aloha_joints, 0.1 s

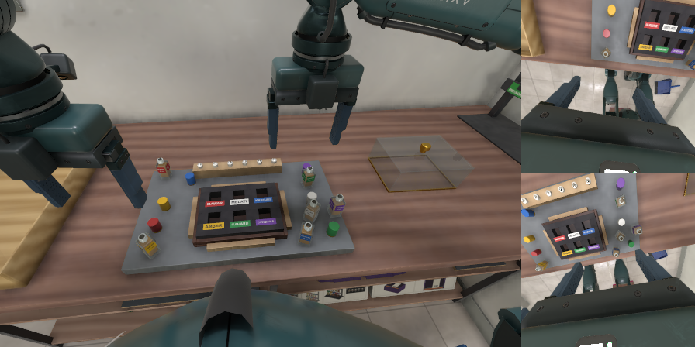R joints 109 35 -88 106 -71 98 -107, 409 -112 251, 0 0 -100, 0 -100 0, 94. L joints 110 53 -83 128 -66 100 -109, 317 183 247, 0 0 -100, -13 -99 0, 95. Torso joints 348. Base. Camera 110 -8 478, 70 -7 -71, -10 -99 0
[1.916, 0.933, -1.445, 2.241, -1.152, 1.749, -1.907, 0.86, 1.902, 0.605, -1.532, 1.842, -1.244, 1.712, -1.875, 0.85, 0.348, 0.000, 0.000, 0.000]

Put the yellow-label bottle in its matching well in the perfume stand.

[1.822, 0.948, -1.470, 2.236, -1.263, 1.715, -2.116, 0.54, 1.875, 0.725, -1.536, 1.883, -1.279, 1.722, -1.957, 0.53, 0.348, 0.000, 0.000, 0.000]
